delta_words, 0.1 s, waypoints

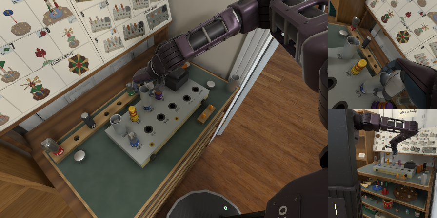R -72 463 387, 2 100 2, -94 1 35, 32, tips 13 16 104, 20 60 105, 5 60 105, -9 35 47, -18 35 43. Base. Camera 614, -1 83 56, 100 1 0

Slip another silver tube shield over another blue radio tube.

R down 29 tipaway 0 close 15t501516497i499493498m500492498r501499500l501499501 B500500500
